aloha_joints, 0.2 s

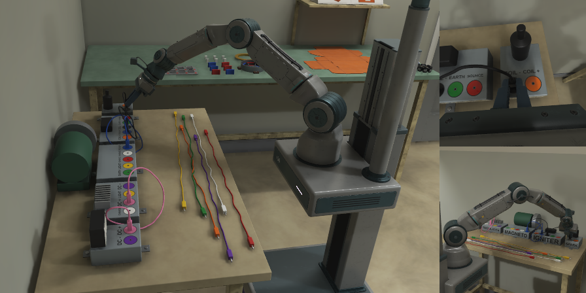R joints 48 54 8 69 38 33 -71, 671 -448 881, 65 -2 -76, -2 -100 0, 11. Torso joints 459. Base. Camera 715 1209 1580, -22 -85 -48, -97 22 5
[0.840, 0.939, 0.146, 1.197, 0.665, 0.576, -1.247, 0.10, 0.459, 0.000, 0.000, 0.000]

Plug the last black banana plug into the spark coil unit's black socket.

[0.840, 0.953, 0.146, 1.189, 0.664, 0.579, -1.246, 0.00, 0.459, 0.000, 0.000, 0.000]
